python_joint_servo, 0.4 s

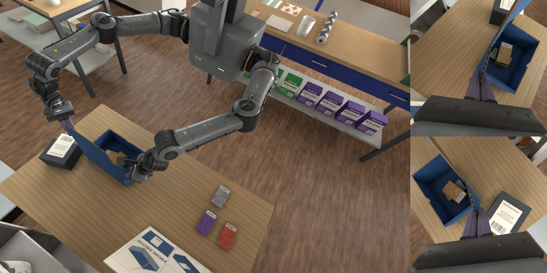R joints 100 30 -109 42 -65 37 -132, 707 -299 179, 22 41 -88, 89 -45 1, 6. L joints 94 14 -99 52 -53 22 -108, 709 24 168, 24 -52 -82, -91 -42 0, 6. Torso joints 355. Base. Camera 853 360 944, -51 -20 -84, -53 84 12
right.servo_j([1.741, 0.521, -1.908, 0.726, -1.142, 0.641, -2.312])
right.gripper.move(0.006)
left.servo_j([1.642, 0.247, -1.726, 0.911, -0.920, 0.383, -1.892])
left.gripper.move(0.006)
torso.move(0.355)
base.move(0.000, 0.000, 0.000)

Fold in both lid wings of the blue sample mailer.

right.servo_j([1.719, 0.629, -1.784, 0.920, -1.123, 0.458, -2.157])
right.gripper.move(0.000)
left.servo_j([1.623, 0.304, -1.672, 1.050, -0.909, 0.224, -1.757])
left.gripper.move(0.000)
